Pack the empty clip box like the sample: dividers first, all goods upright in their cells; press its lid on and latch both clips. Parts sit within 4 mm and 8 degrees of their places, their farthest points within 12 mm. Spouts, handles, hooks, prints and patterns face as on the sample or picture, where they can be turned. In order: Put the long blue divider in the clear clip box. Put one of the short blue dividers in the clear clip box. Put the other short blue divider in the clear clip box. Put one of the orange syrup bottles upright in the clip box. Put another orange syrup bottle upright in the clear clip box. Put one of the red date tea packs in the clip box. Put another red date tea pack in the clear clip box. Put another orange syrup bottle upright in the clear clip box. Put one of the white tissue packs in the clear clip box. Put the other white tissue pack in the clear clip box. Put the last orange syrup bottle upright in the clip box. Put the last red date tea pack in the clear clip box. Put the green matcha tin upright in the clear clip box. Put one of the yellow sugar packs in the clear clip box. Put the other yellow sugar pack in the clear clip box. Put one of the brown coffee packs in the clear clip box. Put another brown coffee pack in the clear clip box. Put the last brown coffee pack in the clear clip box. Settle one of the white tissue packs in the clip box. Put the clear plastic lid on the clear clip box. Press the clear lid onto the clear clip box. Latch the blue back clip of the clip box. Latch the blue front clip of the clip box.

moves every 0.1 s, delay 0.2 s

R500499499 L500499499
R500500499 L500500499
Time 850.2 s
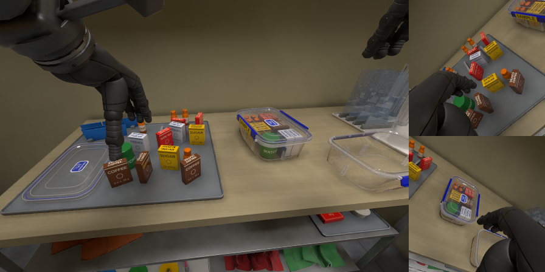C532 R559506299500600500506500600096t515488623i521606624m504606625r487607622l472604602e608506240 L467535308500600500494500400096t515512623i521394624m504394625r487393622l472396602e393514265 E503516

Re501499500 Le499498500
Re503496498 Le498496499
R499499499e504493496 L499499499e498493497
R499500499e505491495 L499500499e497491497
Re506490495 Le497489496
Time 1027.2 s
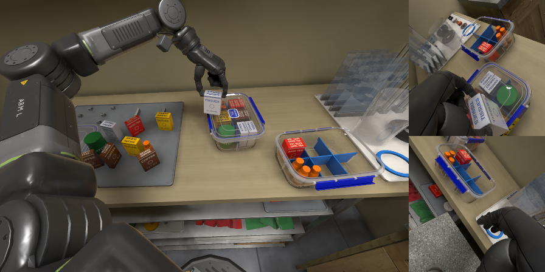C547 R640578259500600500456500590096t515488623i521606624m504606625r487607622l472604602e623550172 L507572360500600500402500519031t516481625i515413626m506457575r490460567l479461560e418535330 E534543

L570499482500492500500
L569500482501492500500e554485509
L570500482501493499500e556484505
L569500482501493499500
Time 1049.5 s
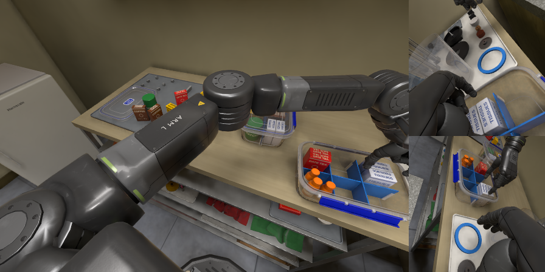C547 R656578248500600500434500575096t515488623i521606624m504606625r487607622l472604602e624550179 L607590303502600499405503532043t515492625i515412625m506457574r490460566l479461560e505545319 E534543

L442487530500491501500t500501500
L435495534500490501500e437490532
L435498534500489500500e435493527
L435497533500489500500e436493521
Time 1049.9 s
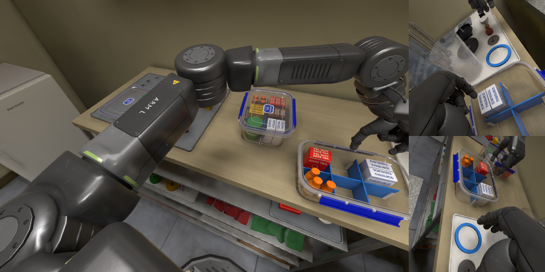C547 R656578248500600500434500575096t515488623i521606624m504606625r487607622l472604602e624549179 L590582312502600500403502522043t515493624i515413625m506457574r490460566l479461560e485539331 E534543

L435498533500489501500e436498516
L436498533500490501500e439497510
L436498534500489501500e438500506
Re500500501 L435499534499489501500e437502502
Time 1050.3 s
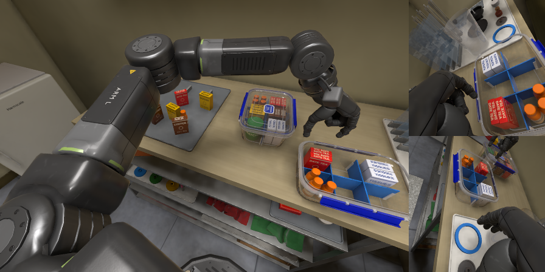C547 R656578248500600500434500575096t515488623i521606624m504606625r487607622l472604602e624549179 L566581325502600500400502508043t515493624i515413625m506457574r490460566l479461560e461537337 E534543

L435500534499489501500e438504497
L435497534500489501500
L436500533500490501500
L436500533500490501500
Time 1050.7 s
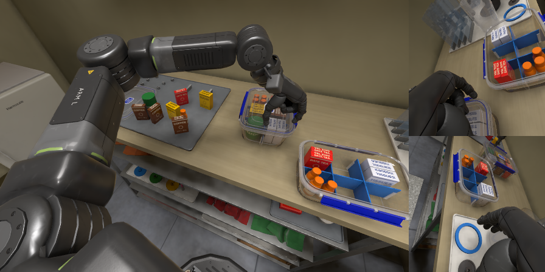C547 R656578248500600500434500575096t515488623i521606624m504606625r487607622l472604602e624549179 L543581338502600500400502494043t515493624i515413625m506457574r490460566l479461560e436538337 E534543

L436500534500489501500
L436500534500489501500e450507480
L435500534500489501500
L435500533500490500500
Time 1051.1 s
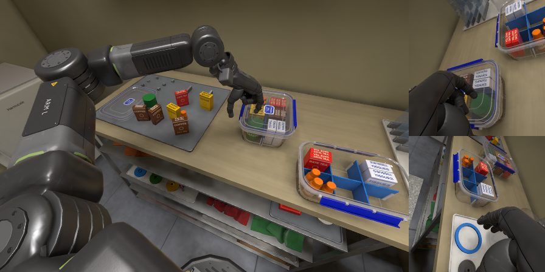C547 R657578248500600500434500575096t515488623i521606624m504606625r487607622l472604602e624549179 L519582351501600500402501480043t515493624i515413625m506457574r490460566l479461560e417543331 E534543

L435501533500489500500
L437501533500489501500
L440501532500490501500
L446502529500491501500
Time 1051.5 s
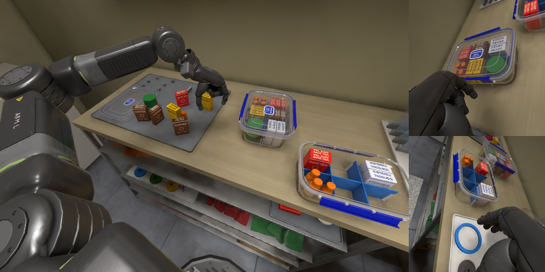C547 R657579248500600500434500575096t515488623i521606624m504606625r487607622l472604602e625550180 L495582364501600500406501466043t515493624i515413625m506457574r490460566l479461560e402546322 E534543

L454505524500492500500
L470509515
L485512508500498500500
L495509503
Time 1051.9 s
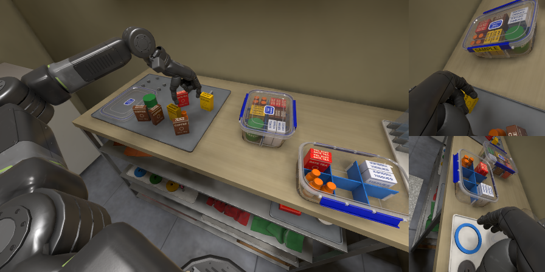C547 R657578248500600500434500575096t515488623i521606624m504606625r487607622l472604602e625550180 L476584375501600500410501455043t515493624i515413625m506457574r490460566l479461560e395549316 E534543

hold
L500500499
hold
hold
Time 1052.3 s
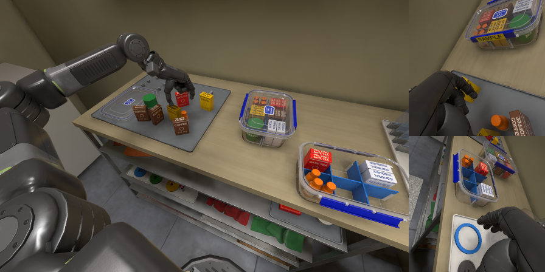C547 R657578248500600500434500575096t515488623i521606624m504606625r487607622l472604602e625550180 L474587376501600500411500455043t515493624i515413625m506457574r490460566l479461560e394549316 E534543

hold
hold
L501499499
hold
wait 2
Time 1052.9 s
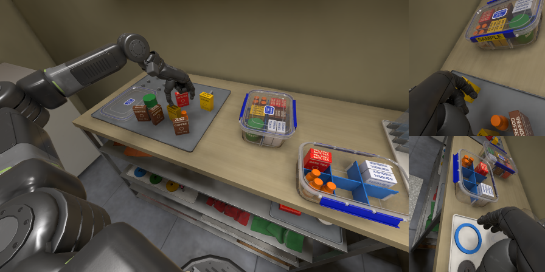C547 R657578248500600500434500575096t515488623i521606624m504606625r487607622l472604602e625550180 L474587376500600500411500455043t515493624i515413625m506457574r490460566l479461560e394549316 E534543

L500502500t500497500i500503500
L500504500t500492500i500508500
L499508500t500488500i500512500
L499510500t500489500i500512500
L499512500t500490500i500511500
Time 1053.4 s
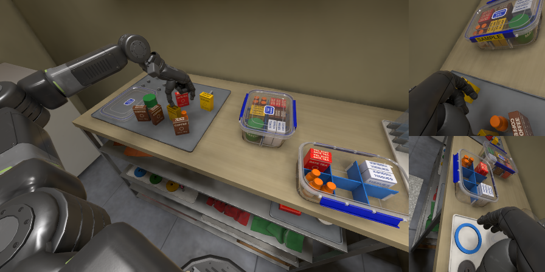C547 R657578248500600500434500575096t515488623i521606624m504606625r487607622l472604602e625550180 L474588376500600500411500455036t515488624i515418625m506457574r490460566l479461560e394550316 E534543

L499512499t500492500i500505500
L499512499t500498500i500505500
L500512500t500497500
L500512500i500505499m500500499
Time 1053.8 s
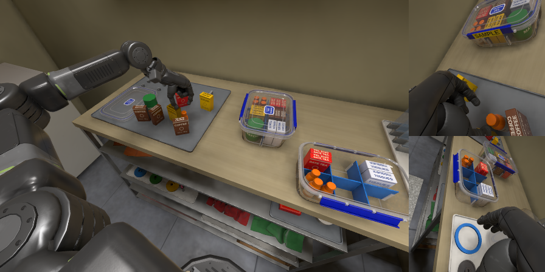C547 R657578248500600500434500575096t515488623i521606624m504606625r487607622l472604602e625550180 L474593376500600500411500455018t515476624i515430626m506457574r490460566l479461560e394550316 E534543

L500512500t500491498i501510498m500500498r500500498l500500498
L499512500t500499500i500502500m500499500r499500500l501500500
L499511500i500497500m500500501r500500501
L499509500i499494501r500500501l500500501
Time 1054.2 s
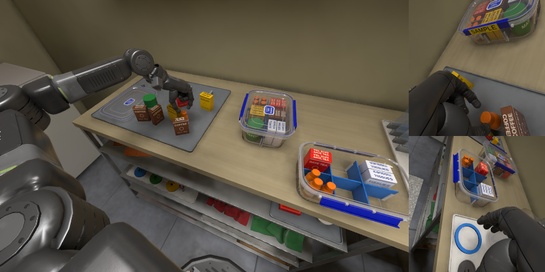C547 R657578248500600500434500575096t515488623i521606624m504606625r487607622l472604602e625550180 L474598376500600500411500455010t515472624i516437624m506457573r490460565l479461559e394551316 E534543

L499506500
hold
hold
hold
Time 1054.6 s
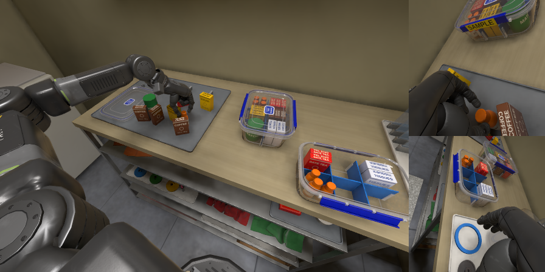C547 R657578248500600500434500575096t515488623i521606624m504606625r487607622l472604602e625550180 L474601377500600500411500455015t515474624i515432625m506457574r490460566l479461560e394552316 E534543

Li502505500
Li502503501
Li502503500
Li502504500
hold
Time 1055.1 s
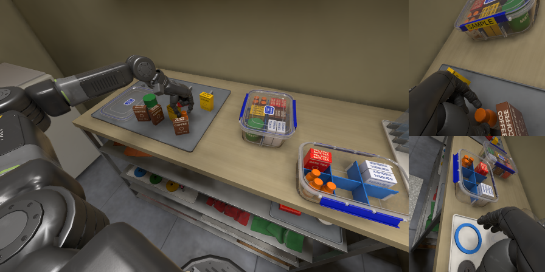C547 R657578248500600500434500575096t515488623i521606624m504606625r487607622l472604602e625550180 L474601377500600500411500455014t515474624i517435626m506457574r490460566l478461560e394552316 E534543

Li502504500
Li502504500
Li502504500
Li501504500
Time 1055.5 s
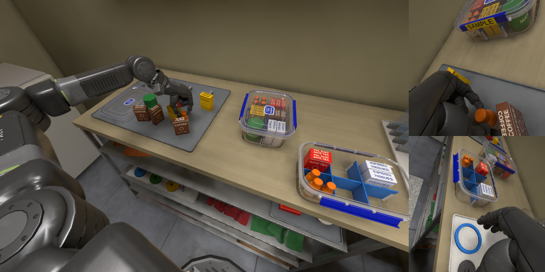C547 R657578248500600500434500575096t515488623i521606624m504606625r487607622l472604602e625550180 L474601377500600500411500455012t515474624i519439626m506457574r490460566l478461560e394552316 E534543

Li501504500
Li501504500
Li501505499
Li500505499
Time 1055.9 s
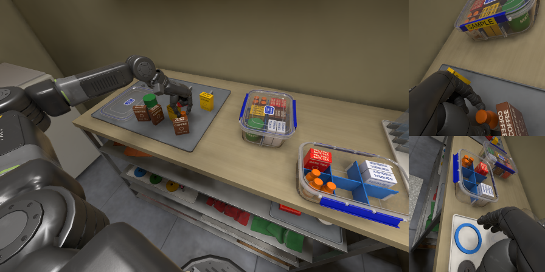C547 R657578248500600500434500575096t515488623i521606624m504606625r487607622l472604602e625550180 L474601377500600500411500455011t515475625i521442626m506457574r490460566l478461560e394552316 E534543

L500496499
L500489499t501497500i500503499
L500477499
L499464500
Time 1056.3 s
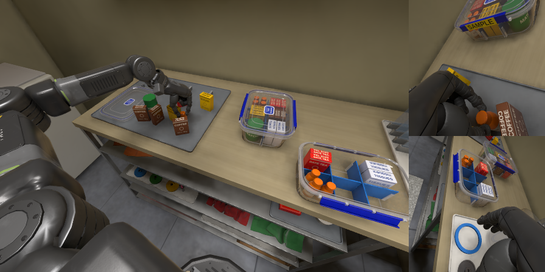C547 R657578248500600500434500575096t515488623i521606624m504606625r487607622l472604602e625550180 L474601376500600500411500455011t515477625i522444626m506457574r490460566l478461560e394551316 E534543

L500454500
Re501500500 L500449499e504489504
L509453493500499501500
L523463484
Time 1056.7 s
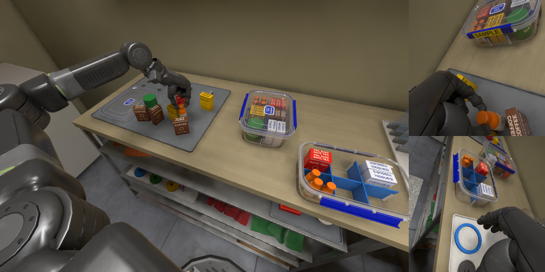C547 R657578248500600500434500575096t515488623i521606624m504606625r487607622l472604602e625550180 L474587377501600500411501455011t515476625i522444626m506457574r490460566l478461560e395549316 E534543

L538476474500498501500
L548488468499498501500
L552494466499497501500
L553497465e526487517
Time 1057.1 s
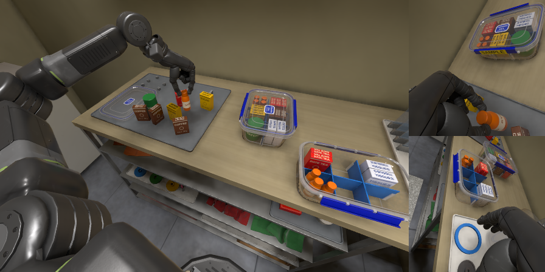C547 R657578248500600500434500575096t515488623i521606624m504606625r487607622l472604602e625549179 L483574370499600500412500453011t515476625i522444626m506457574r490460566l478461560e399545320 E534543

L554498464500498500500e530484518
L554498463500498500500
L553499463500497501500
L553497464499497501500
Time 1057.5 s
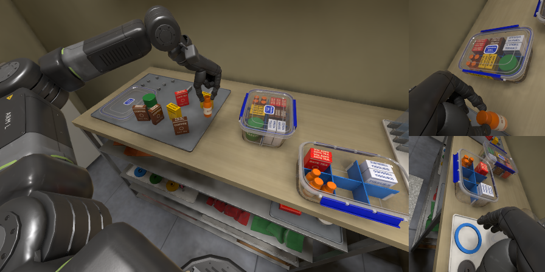C547 R657578248500600500434500575096t515488623i521606624m504606625r487607622l472604602e625549179 L503573357498600500413498451011t515476625i522444626m506457574r490460566l478461560e410540327 E534543

L552498465499497501500
L553499464e552481514
L553499464500498500500
L552499464500497500500
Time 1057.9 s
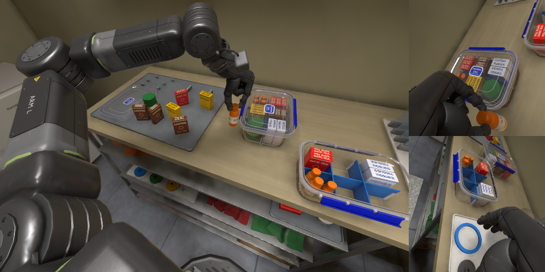C547 R656578248500600500434500575096t515488623i521606624m504606625r487607622l472604602e624549179 L523573343497600498415496447011t515476625i522444626m506457574r490460566l478461560e428533334 E534543

L552500464
L553500464499497500500
L553500464499498501500e563486495
L552500465499497501500e564485489
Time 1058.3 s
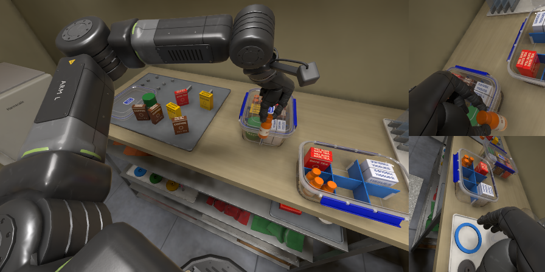C547 R656578248500600500434500575096t515488623i521606624m504606625r487607622l472604602e624549179 L544573329496600498417496445011t515476625i522444626m506457574r490460566l478461560e451528336 E534543

L552501464
L550502465500497500500
L547504467500498500500
L540510473500498500500
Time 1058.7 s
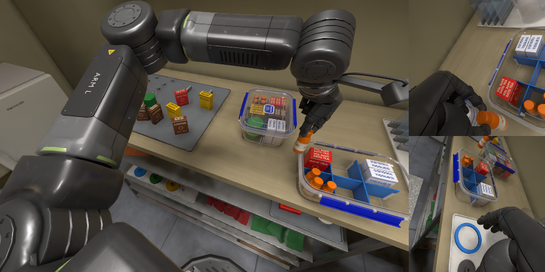C547 R656578248500600500434500575096t515488623i521606624m504606625r487607622l472604602e624549179 L564574316494600497419494442011t515476625i522444626m506457574r490460566l478461560e474524331 E534543

L528516481
L513518490
L503514497e506503498
Le502500499
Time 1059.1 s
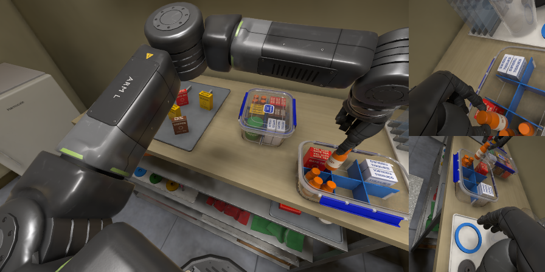C547 R656578248500600500434500575096t515488623i521606624m504606625r487607622l472604602e623549179 L578578307494600497420493440011t515476625i522444626m506457574r490460566l478461560e488526326 E534543

hold
hold
hold
hold
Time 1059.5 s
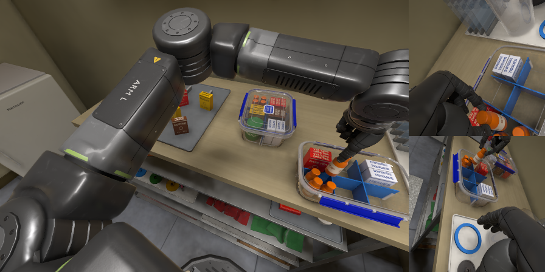C547 R656578248500600500434500575096t515488623i521606624m504606625r487607622l472604602e624549179 L578581306494600497420493440011t515476625i522444626m506457574r490460566l478461560e488526326 E534543

hold
L497498500
L496498500
hold
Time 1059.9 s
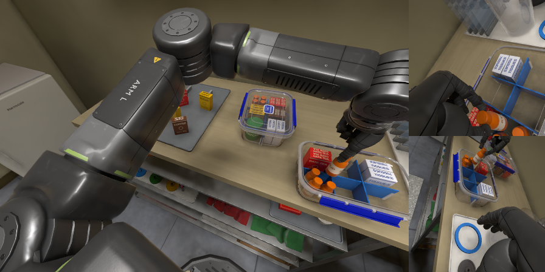C547 R656578248500600500434500575096t515488623i521606624m504606625r487607622l472604602e624549179 L578581306494600497420493441011t515476625i522444626m506457574r490460566l478461560e488526326 E534543

hold
L499499500
hold
hold
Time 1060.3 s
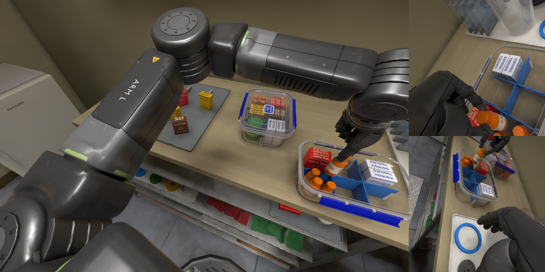C547 R656578248500600500434500575096t515488623i521606624m504606625r487607622l472604602e624549179 L578581306494600497420493441011t515476625i522444626m506457574r490460566l478461560e487526326 E534543

L498499499500499500500
L498499499501498499500
L498500499501497499500
L497500499502497498500
L497500499501497499500
L497500499501497498500
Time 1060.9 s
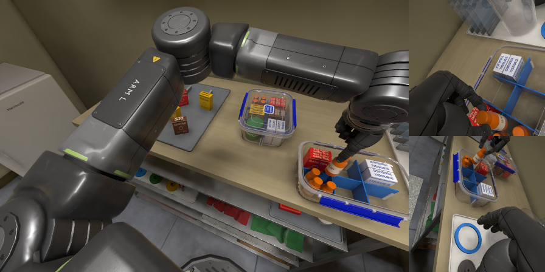C547 R656578248500600500434500575096t515488623i521606624m504606625r487607622l472604602e624549179 L578582306495600498421495438011t515476625i522444626m506457574r490460566l478461560e488526326 E534543

L498501499501497499500
L498504498501498499500
L498509499501499499500
L498515499
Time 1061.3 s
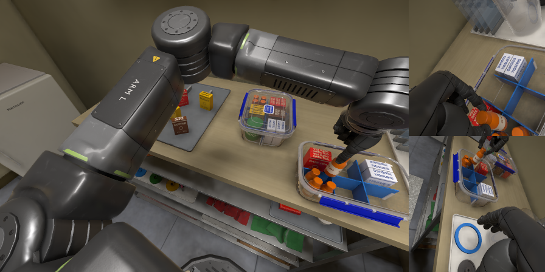C547 R656578248500600500434500575096t515488623i521606624m504606625r487607622l472604602e624549179 L577582306497600499424497435011t515476625i522444626m506457574r490460566l478461560e488526326 E534543

L498523500
L498528499
L497531499
L498529499e505513501
